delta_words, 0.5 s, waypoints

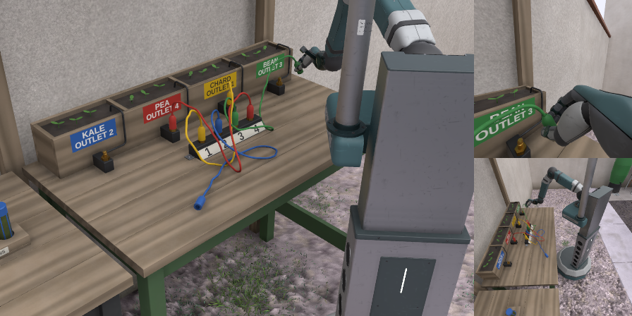R 232 816 1921, -57 69 44, 39 -24 89, 16, tips 14 31 124, 19 62 125, 4 61 125. Base. Camera 1783, 1 53 85, 100 -1 0

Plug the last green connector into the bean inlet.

R left 15 up 6 away 9 tipaway 1 cw 7 tipleft 23 close 15t504532487i500481492m501488495 B500500500
